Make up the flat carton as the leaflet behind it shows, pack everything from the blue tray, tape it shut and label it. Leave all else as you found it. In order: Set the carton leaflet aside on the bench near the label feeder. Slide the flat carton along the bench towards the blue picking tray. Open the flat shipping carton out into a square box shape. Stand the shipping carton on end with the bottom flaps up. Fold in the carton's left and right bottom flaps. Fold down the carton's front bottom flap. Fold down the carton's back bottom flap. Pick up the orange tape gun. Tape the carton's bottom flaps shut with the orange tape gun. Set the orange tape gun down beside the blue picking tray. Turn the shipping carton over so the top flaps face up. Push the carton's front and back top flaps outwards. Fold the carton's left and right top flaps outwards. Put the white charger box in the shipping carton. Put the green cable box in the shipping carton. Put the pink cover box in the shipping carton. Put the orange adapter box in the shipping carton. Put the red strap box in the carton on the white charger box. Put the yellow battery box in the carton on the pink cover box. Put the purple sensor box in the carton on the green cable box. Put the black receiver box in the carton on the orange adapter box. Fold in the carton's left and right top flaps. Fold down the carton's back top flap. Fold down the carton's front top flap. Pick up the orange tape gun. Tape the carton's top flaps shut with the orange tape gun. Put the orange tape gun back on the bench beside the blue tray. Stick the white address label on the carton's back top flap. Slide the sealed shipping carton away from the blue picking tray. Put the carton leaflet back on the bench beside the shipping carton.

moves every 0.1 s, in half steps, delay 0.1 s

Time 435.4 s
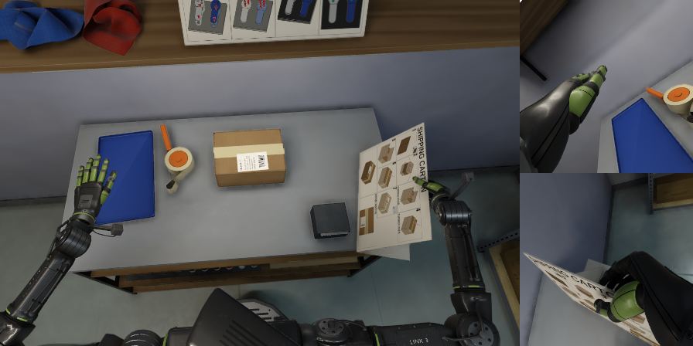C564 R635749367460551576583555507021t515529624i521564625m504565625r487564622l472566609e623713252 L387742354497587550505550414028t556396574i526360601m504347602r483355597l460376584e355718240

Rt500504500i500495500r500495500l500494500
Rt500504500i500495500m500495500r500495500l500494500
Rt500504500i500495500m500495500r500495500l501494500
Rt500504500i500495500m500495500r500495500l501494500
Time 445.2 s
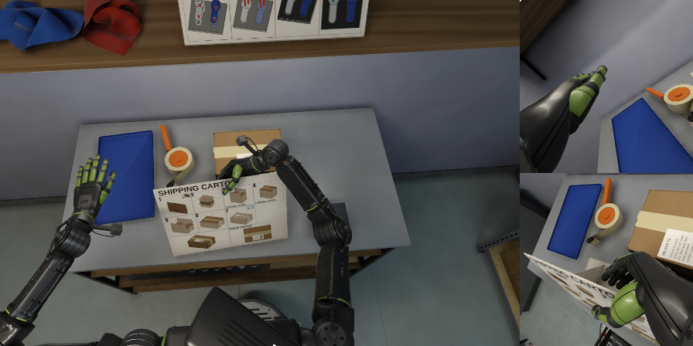C564 R474749362440548436466557575044t515517624i521576625m504576625r487576622l472578609e559744321 L387742354497587550505550414028t556396574i526360601m504347602r483355597l460376584e355719240

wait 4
R502496500
R501478510
R499458520
R497448525
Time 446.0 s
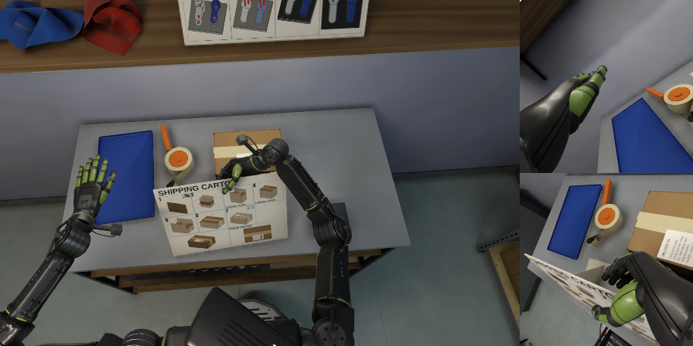C564 R474744364440548436466557575045t515517624i521576625m504577625r487577622l472579609e557740322 L387742354497587550505550414028t556396574i526360601m504347602r483355597l460376584e355719240

R497448525
R500448526
R499452524
R500470512
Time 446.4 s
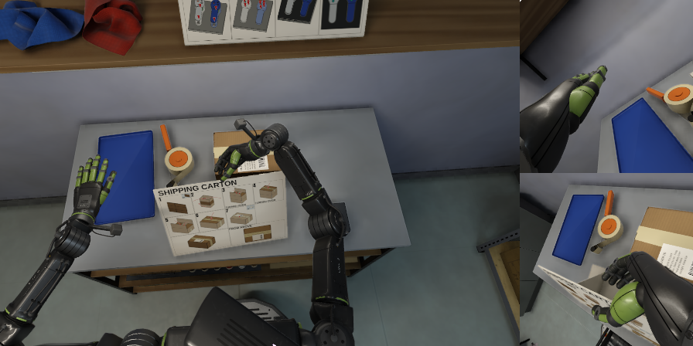C564 R473734370440548436466557575045t515517624i521576625m504577625r487577622l472579609e551730325 L387742354497587550505550414028t556396574i526360601m504347602r483355597l460376584e355719240

hold
hold
R504498497
hold
hold
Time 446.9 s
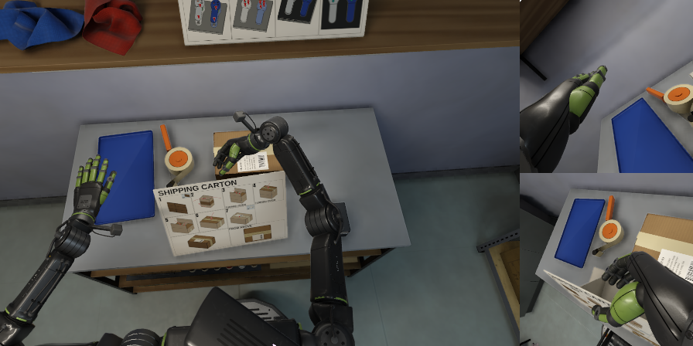C564 R473733371440548436466557575045t515517624i521576625m504577625r487577622l472579609e550729325 L387742354497587550505550414028t556396574i526360601m504347602r483355597l460376584e355719240

R504498499
R506498499
hold
hold
hold
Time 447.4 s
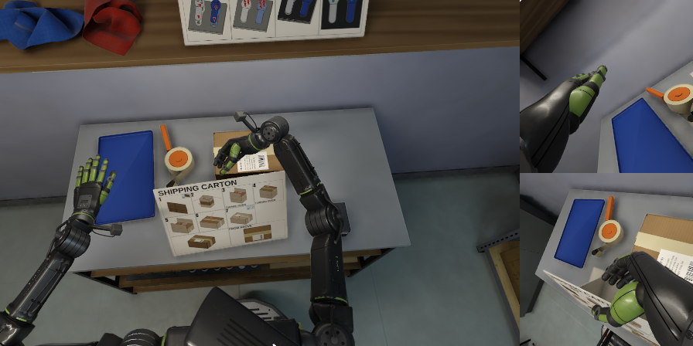C564 R473733371440548436466557575045t515517624i521576625m504577625r487577622l472579609e550729325 L387742354497587550505550414028t556396574i526360601m504347602r483355597l460376584e355719240

R518482487t500488500i500512500m500512500r500512500l500511500
R537464479t500476500i500524500m500522501r500520501l500519497
R545456477t500473499i500527499m500524501r500523500l500521494e536486497
R545456477t500481498m500519500r500517499
